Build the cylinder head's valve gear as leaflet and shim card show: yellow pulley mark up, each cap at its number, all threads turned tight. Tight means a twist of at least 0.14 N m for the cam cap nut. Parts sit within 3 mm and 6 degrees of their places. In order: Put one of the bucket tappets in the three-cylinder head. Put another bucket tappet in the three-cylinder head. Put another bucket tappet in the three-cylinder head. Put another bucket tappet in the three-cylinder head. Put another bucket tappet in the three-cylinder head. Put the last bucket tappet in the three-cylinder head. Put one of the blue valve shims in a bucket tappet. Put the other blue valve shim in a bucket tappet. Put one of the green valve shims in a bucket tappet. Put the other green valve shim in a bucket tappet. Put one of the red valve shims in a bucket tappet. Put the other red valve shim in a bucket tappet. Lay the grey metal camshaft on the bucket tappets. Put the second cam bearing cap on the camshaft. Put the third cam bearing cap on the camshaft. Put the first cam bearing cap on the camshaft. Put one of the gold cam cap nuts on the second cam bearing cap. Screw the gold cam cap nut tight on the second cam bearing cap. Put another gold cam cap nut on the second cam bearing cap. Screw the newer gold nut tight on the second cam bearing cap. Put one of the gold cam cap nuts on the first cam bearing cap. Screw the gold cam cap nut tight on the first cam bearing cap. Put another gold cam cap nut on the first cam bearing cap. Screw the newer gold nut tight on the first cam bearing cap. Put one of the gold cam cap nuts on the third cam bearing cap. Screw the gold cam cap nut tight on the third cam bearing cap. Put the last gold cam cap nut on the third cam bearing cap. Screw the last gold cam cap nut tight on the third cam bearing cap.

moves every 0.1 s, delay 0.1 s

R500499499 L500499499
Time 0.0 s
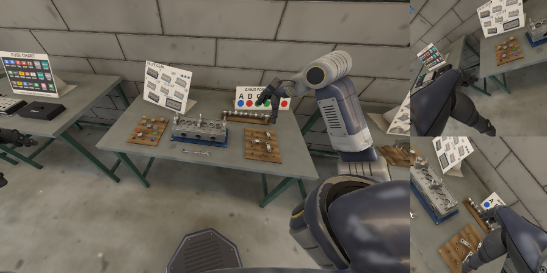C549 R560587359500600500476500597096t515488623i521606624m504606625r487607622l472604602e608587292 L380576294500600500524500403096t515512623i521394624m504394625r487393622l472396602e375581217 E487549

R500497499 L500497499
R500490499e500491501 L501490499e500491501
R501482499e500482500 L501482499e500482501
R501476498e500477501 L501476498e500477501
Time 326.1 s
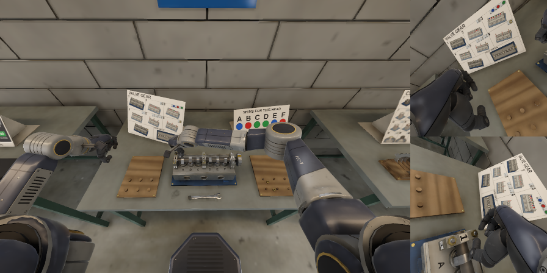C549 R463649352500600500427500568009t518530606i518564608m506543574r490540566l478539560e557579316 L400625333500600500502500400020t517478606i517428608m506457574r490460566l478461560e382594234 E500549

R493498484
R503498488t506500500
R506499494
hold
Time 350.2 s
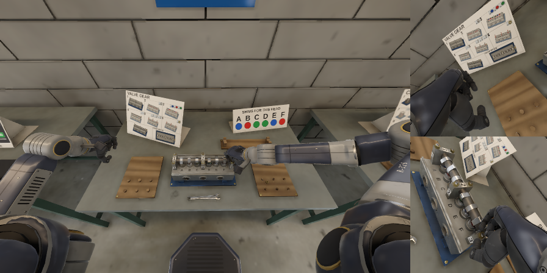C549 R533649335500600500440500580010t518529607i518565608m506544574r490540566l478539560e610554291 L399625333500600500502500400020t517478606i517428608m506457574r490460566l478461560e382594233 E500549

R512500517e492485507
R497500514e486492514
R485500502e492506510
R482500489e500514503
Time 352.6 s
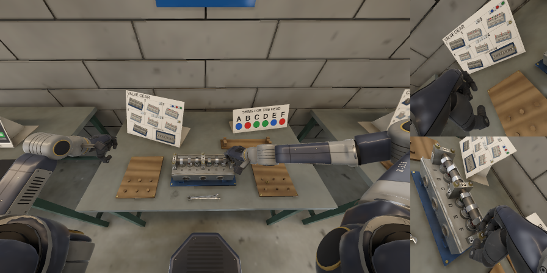C549 R533649335500600500440500580010t518529607i518565608m506544574r490540566l478539560e610554292 L399625333500600500502500400020t517478606i517428608m506457574r490460566l478461560e382594233 E500549

R512500517
R497500514
R485500502
R482500489e497513505
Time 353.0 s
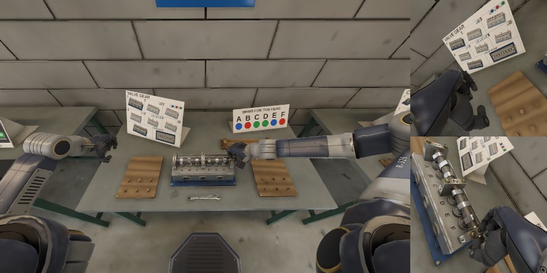C549 R534649340500600500440500580010t518529606i517565608m507544574r490540566l478539560e607550293 L399625333500600500502500400020t517478606i517428608m506457574r490460566l478461560e381594233 E500549

R490498482
R503498484
R516500496
R519500509
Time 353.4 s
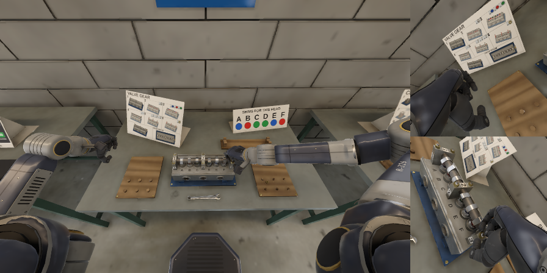C549 R533649335500600500440500580010t518529606i517565608m506544574r490540566l478539560e609554292 L399625333500600500502500400020t517478606i517428608m506457574r490460566l478461560e382594233 E500549

R511500516
R495500514
R485500501
R482500489
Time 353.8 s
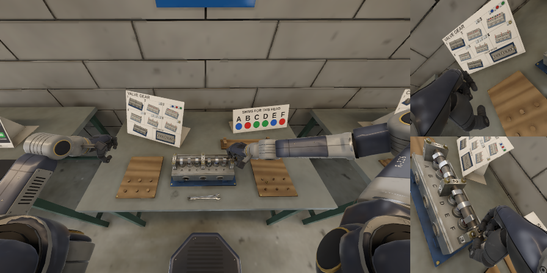C549 R534649341500600500440500580010t517529606i517565608m507544574r490540566l478539560e607549293 L399625333500600500502500400020t517478606i517428608m506457574r490460566l478461560e381594233 E500549

R491498482
R504498484
R515500497
R518500509
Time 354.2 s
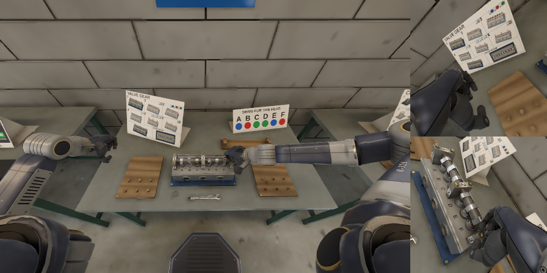C549 R533649335500600500440500580010t518529606i517565608m507544574r490540566l478539560e609554292 L399625333500600500502500400020t517478606i517428608m506457574r490460566l478461560e382594233 E500549

R511500516
R495500513e486493514
R484500501e491503511
R482499489
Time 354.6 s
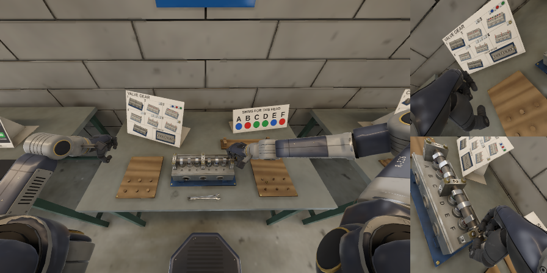C549 R534649340500600500440500580010t517529606i517565608m507544574r490540566l478539560e607549293 L399625333500600500502500400020t517478606i517428608m506457574r490460566l478461560e381594233 E500549

R491498482
R504499484
R515500496
R518500509
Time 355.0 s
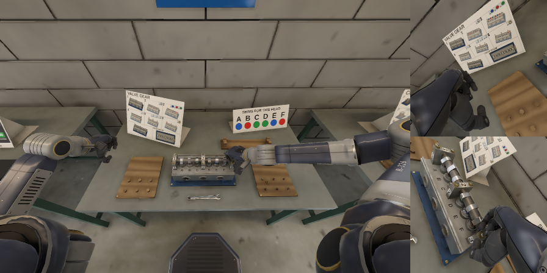C549 R533649335500600500440500580010t518529606i517565608m507544574r490540566l478539560e609553292 L399625333500600500502500400020t517478606i517428608m506457574r490460566l478461560e382594233 E500549

R511500516
R496500514
R485500502
R482499489
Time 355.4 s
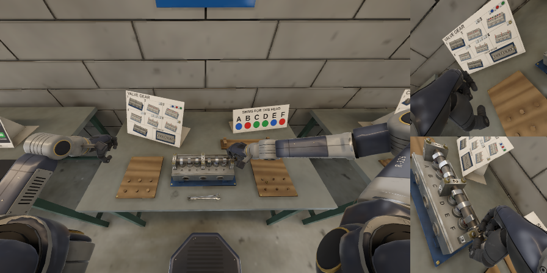C549 R534650341500600500440500580010t518529606i517565608m506544574r490540566l478539560e607549293 L399625333500600500502500400020t517478606i517428608m506457574r490460566l478461560e381594233 E500549

R490498482
R503499484
R516500496
R519500508
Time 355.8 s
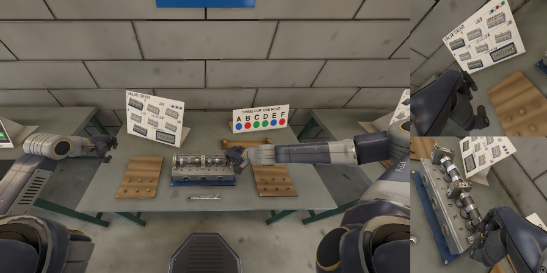C549 R533649335500600500440500580010t518529606i517565608m507544574r490540566l478539560e609554292 L399625333500600500502500400020t517478606i517428608m506457574r490460566l478461560e382594233 E500549

R510500516e491485508
R495500514e486492514
R485500502e492503510
R483499490
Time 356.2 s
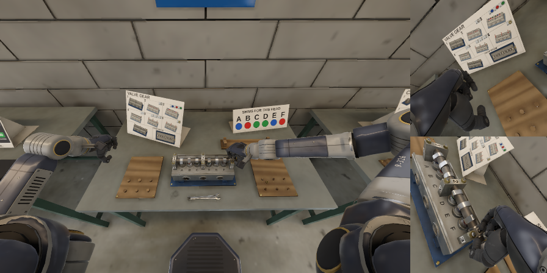C549 R534649341500600500440500580010t518529606i517565608m506544574r490540566l478539560e606549294 L399625333500600500502500400020t517478606i517428608m506457574r490460566l478461560e381594233 E500549

R493498489
R505499495
R508500498
hold
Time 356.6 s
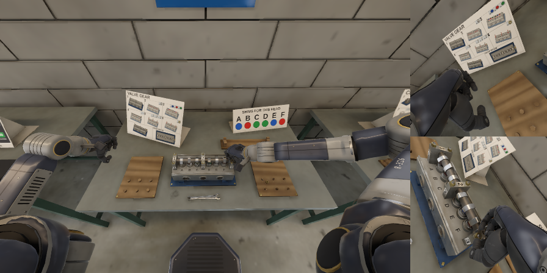C549 R533649338500600500440500580010t518529606i518565608m507544574r490540566l478539560e608552293 L399625333500600500502500400020t517478606i517428608m506457574r490460566l478461560e381594233 E500549

hold
hold
hold
Re506510495
Re512521489
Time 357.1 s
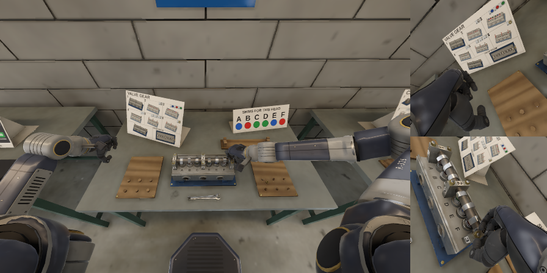C549 R533649338500600500440500580010t518529606i518565608m507544574r490540566l478539560e608551293 L399625333500600500502500400020t517478606i517428608m506457574r490460566l478461560e381594233 E500549

R501500499e513528487
Re512533484
Re511536482
Re508536482
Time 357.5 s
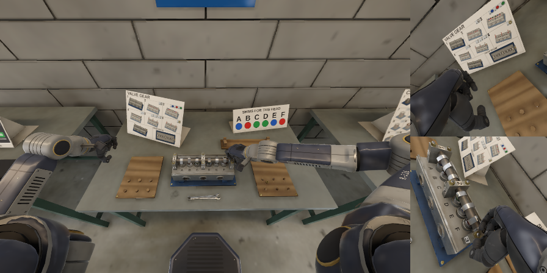C549 R533649338500600500440500580010t518529606i518565608m507544574r490540566l478539560e613563287 L399625333500600500502500400020t517478606i517428608m506457574r490460566l478461560e381594233 E500549

Re504538482
Re502527487
hold
hold
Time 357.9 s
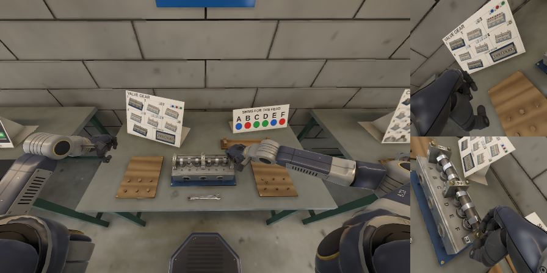C549 R534649338500600500440500580010t518529606i518565608m507544574r490540566l478539560e616577279 L399625333500600500502500400020t517478606i517428608m506457574r490460566l478461560e381594233 E500549

hold
R500500499500497500500
R500500499500493500500
R500499499500489500500
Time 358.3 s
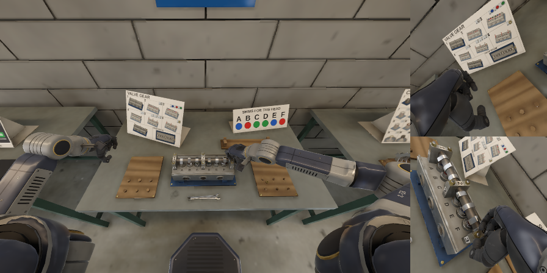C549 R533649338500600500439500579010t518529606i518565608m507544574r490540566l478539560e616577280 L399625333500600500502500400020t517478606i517428608m506457574r490460566l478461560e381594233 E500549

R500499499500486500500
R501499499500484500500
R500499499500483500500
R500499499500483500500e497492506
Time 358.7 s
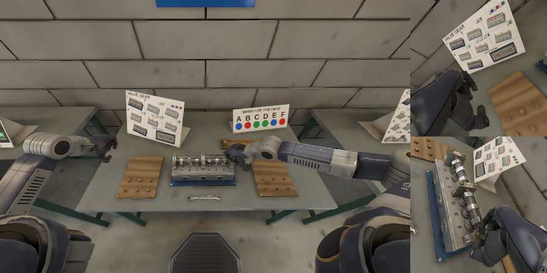C549 R533649338500600499424501565010t518529606i518565608m507544574r490540566l478539560e615568283 L399625333500600500502500400020t517478606i517428608m506457574r490460566l478461560e381594233 E500549

R500499500501483500500
R500499499501484501500
R500500498500485501500e499513499
R500500499500489500500
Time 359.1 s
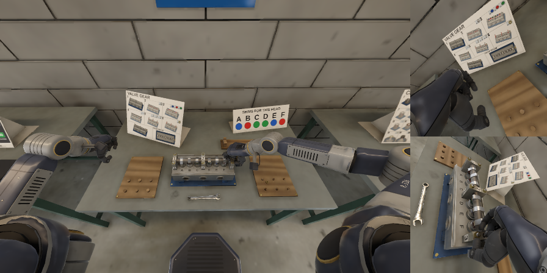C549 R533649338500600500410500544010t518529606i518565608m507544574r490540566l478539560e615569284 L399625333500600500502500400020t517478606i517428608m506457574r490460566l478461560e382594233 E500549

R500501499500494500500
R500501499
hold
hold
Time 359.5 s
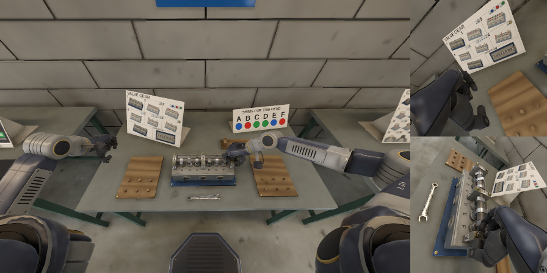C549 R533649338500600500406500535010t518529606i518565608m507544574r490540566l478539560e614572284 L399625333500600500502500400020t517478606i517428608m506457574r490460566l478461560e381594233 E500549

hold
hold
R500500499
hold
R500500499
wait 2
Rt500504500i501495500
hold
Ri501495500
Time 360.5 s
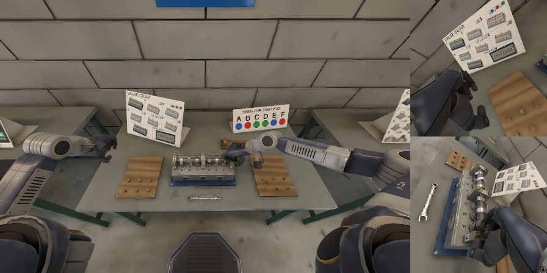C549 R533650338500600500406500535007t518531606i518562608m507544574r490540566l478539560e614572284 L399625333500600500502500400020t517478606i517428608m506457574r490460566l478461560e381594233 E500549

Rt500502500i500495500
Rt500501500i500495500
Rt500501498i500497498
Rt501510494i502490493m500500498r500500498l501501498
Rt502518489i504483488m500500497r500500497
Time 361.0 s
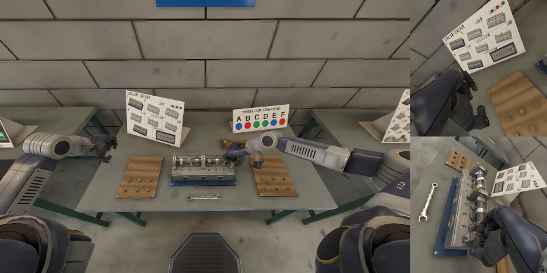C549 R533649338500600500406500535002t518533606i518558608m507543574r490540566l478539560e614572284 L399625333500600500502500400020t517478606i517428608m506457574r490460566l478461560e381594233 E500549

R501500499500504500500t502520488i504481487m500500497r500500497l501500497
R501500499500511500500t503522487i505479486m500500497r500500497l501500497
R501500499500516500500m500500497r500500497
R501500499500518500500m500500497r500500497l500500498
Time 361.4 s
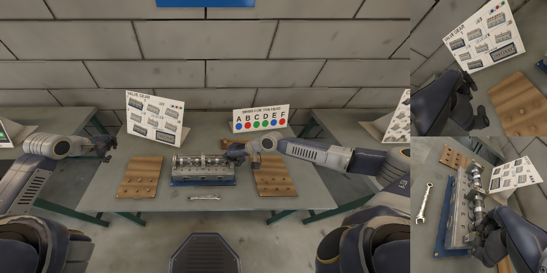C549 R533649338500600500410500545002t517534606i519558608m507544570r490540562l479539556e614570285 L399625333500600500502500400020t517478606i517428608m506457574r490460566l478461560e381594233 E500549

R502501499500518500500t504522486i505479485m500500497r500500497l500500498
R501501498500518500500
R501501498500518500500m500500497r500501498l500501498e502506497
R501501498500519500500
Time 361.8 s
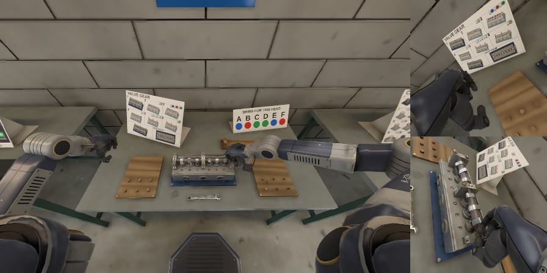C549 R533649338500600500426500567001t515534606i518557608m507544566r490540559l479540553e614563286 L399625333500600500502500400020t517478606i517428608m506457574r490460566l478461560e382594233 E500549

R501501498500519500500
R501501498500519500500m500501498r500501499l500501499
R501502498500518500500
R500502498500518500500e496526495
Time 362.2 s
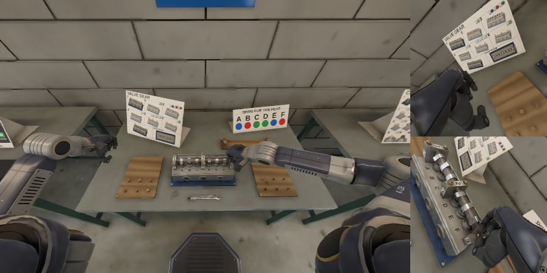C549 R533650338500600500447500585002t515534607i518557608m507544563r490541557l478541552e615575282 L399625333500600500502500400020t517478606i517428608m506457574r490460566l478461560e381594233 E500549

R500502498500519500500r499501499l500501499
R500502498499519500500
R500502499499519500500
R500502499500519499500
